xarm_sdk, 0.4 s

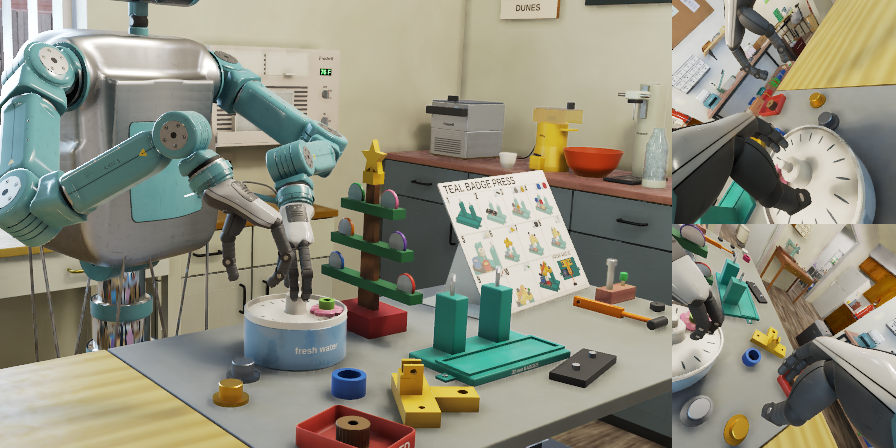R 558 -285 184, 0 0 -100, 95 30 0, 47, tips 15 16 125, 22 78 126, 4 78 125. L 504 -105 117, 3 0 -100, -71 70 -2, 67, tips 15 -4 124, 21 -84 125, 4 -89 125. Base. Camera 1276 -1241 488, -51 84 -19, 85 53 3
right.set_servo_cartesian([558.3, -285.3, 184.1, -179.9, 0.1, 107.7])
right.set_gripper_position(414)
right.move_thumb(15.5, 15.8, 124.6)
right.move_index(21.6, 77.6, 125.6)
right.move_middle(3.7, 77.6, 125.3)
left.set_servo_cartesian([503.5, -104.7, 117.4, -179.0, 1.4, -134.7])
left.set_gripper_position(593)
left.move_thumb(15.5, -4.1, 123.5)
left.move_index(20.8, -83.6, 125.3)
left.move_middle(3.6, -88.6, 125.1)
base.move(0.0, 0.0, 0.0)

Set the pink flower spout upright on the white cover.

right.set_servo_cartesian([558.3, -285.2, 184.0, -179.9, 0.1, 107.7])
right.set_gripper_position(415)
right.move_thumb(15.3, 16.0, 124.6)
right.move_index(21.5, 77.7, 125.5)
right.move_middle(3.7, 77.2, 125.3)
left.set_servo_cartesian([508.5, -102.0, 123.3, -179.0, 1.4, -134.2])
left.set_gripper_position(534)
left.move_thumb(15.0, -9.6, 125.1)
left.move_index(20.9, -78.4, 125.7)
left.move_middle(4.6, -81.7, 125.7)
base.move(-0.1, 0.1, 0.0)
